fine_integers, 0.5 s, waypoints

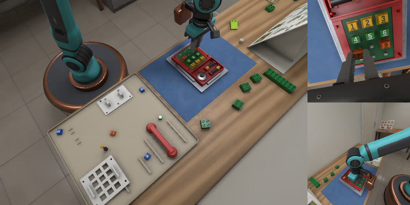R 660 253 67, 0 0 -100, -26 -96 0, 17. Camera 846 -274 646, -27 33 -91, 81 59 -3
65997,25276,6728,-31134,4187,-15,1715

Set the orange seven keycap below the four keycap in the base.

66068,25320,6468,-31163,4103,9,42
